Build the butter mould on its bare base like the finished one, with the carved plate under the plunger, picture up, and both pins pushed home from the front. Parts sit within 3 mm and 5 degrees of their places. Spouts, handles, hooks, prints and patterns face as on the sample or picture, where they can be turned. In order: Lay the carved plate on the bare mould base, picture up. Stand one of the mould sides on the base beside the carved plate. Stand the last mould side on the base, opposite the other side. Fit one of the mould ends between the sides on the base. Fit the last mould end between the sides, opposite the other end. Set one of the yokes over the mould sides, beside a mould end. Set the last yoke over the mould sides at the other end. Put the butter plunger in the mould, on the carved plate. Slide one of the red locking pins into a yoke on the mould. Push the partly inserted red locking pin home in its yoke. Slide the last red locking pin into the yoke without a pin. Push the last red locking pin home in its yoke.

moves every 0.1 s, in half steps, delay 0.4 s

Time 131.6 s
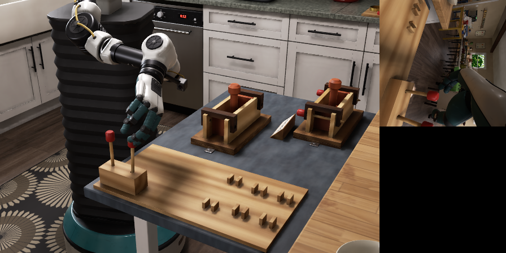C525 R465618491438570466548500412043t515518624i524576626m506576625r490540566l479539560e421585586

R487496505
hold
R489496506t500499500i500501500m500501500
R495496506499500499500
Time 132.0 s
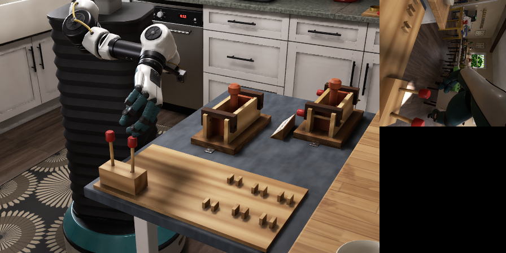C525 R464614491438571466547500412043t515518624i524576626m506576625r490540566l479539560e419582584

R500498506
R497498506
hold
hold
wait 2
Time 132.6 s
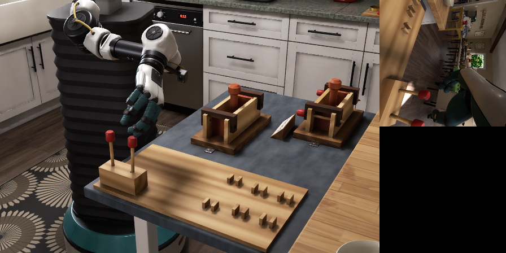C525 R466614491438571466548500412044t515517624i524577626m506577625r490540566l479539560e420583585

hold
R489500506t500505500i500494500m500495500
R489506506
R489518506i500494500
R489530506t500504500i500494500m500495500
R489536506i500494500m500495500
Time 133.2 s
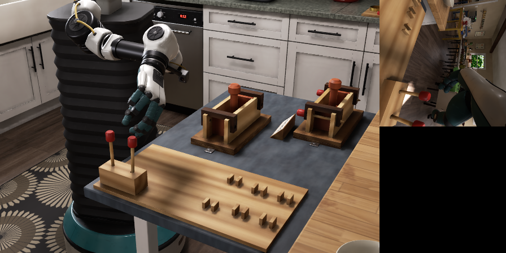C525 R466614491438571466548500412044t515517624i524577626m506577625r490540566l479539560e421583585

R489536506t500503500i500494500
R489524506t500503500i500494500m500495500
R489514506t500504500i500494500m500495500
R489502506t500504500i500494500m500495500
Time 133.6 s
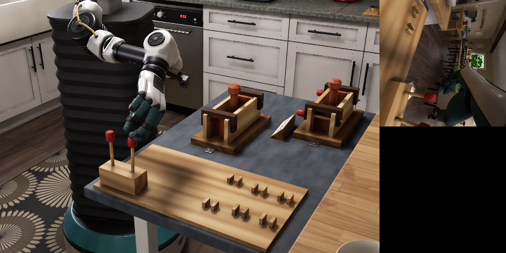C525 R466619492438571466548500412032t515523624i524568626m506570625r490540566l479539560e422584586

Rt500504500i500494499m500495500
Rt500501500m500495500
Rt500499500i499499499m500495500
Rm500495500
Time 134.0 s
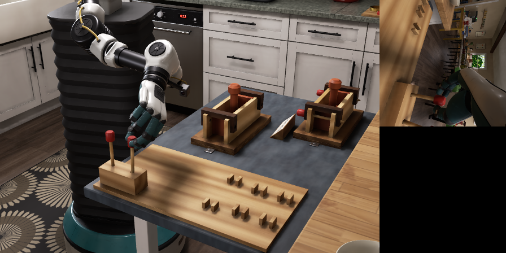C525 R466624492438571466548500412021t515527624i524561626m506564625r490540566l479539560e424586588

Rm500495500
Rt500506499i500499500m500499499
R489496506t501512498i500496499m500498498r500501498l500500498
Rt501516496i499494498m500496497r500500497l501500497
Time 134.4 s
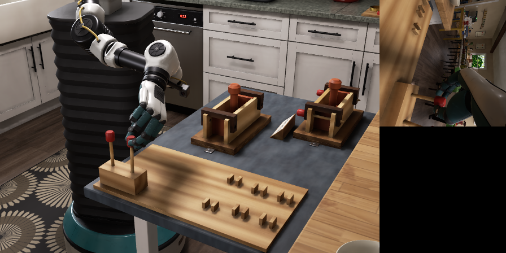C525 R466624492438571466548500412018t515526625i524558625m506558625r490540566l479539560e424586588

Rt501511497i499495498
Rr500500497l501501497
Rt501509498r500500497
Rl500500498
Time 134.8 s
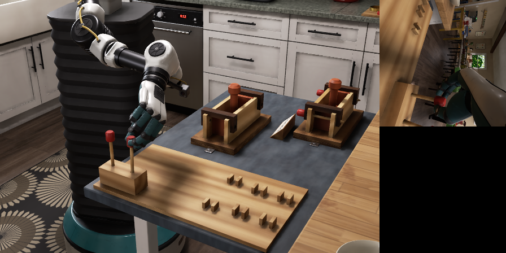C525 R466624492438571466548500412015t515528624i524558625m506558625r490540565l479539559e424586588

Rr500500497l500500498
hold
Rr500501497l500501498
R487494505
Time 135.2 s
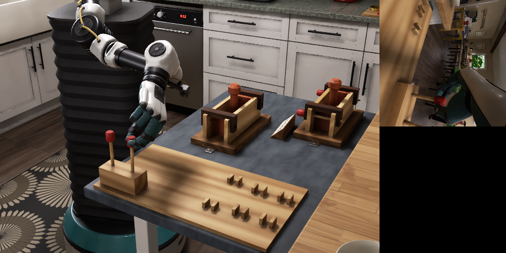C525 R466624492438571466548500412015t515528624i524558625m507558625r491540561l479540555e424586588

R487486505
R489474506r499501499l500501498
R488446507
R486424506
R485420505r500501499
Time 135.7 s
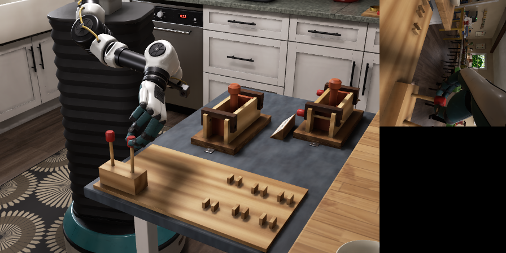C525 R466624492438571466548500412015t515528624i524558625m507558625r491541558l479540553e424586588

R485434505
R488460510500504497500
R491484519500506494500
R496508543500514486500
